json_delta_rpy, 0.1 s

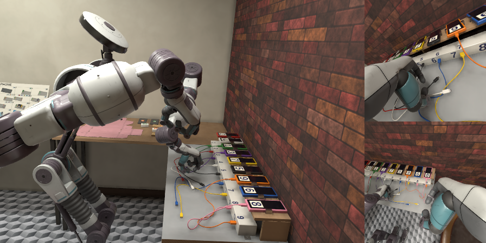R 449 -491 418, -35 49 -80, 90 -6 -43, 9, tips 24 37 133, 26 79 135, 8 54 93. L 553 -84 69, 9 5 -99, -88 -46 -10, 6, tips 24 -39 133, 26 -77 135, 8 -54 93. Base. Camera 435 -1366 707, 4 96 -28, 100 -2 6

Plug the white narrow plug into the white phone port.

{"left": {"position": {"x": -1.2, "y": -3.8, "z": -11.4}, "rotation": {"roll": 0.1, "pitch": -0.2, "yaw": -1.2}}}
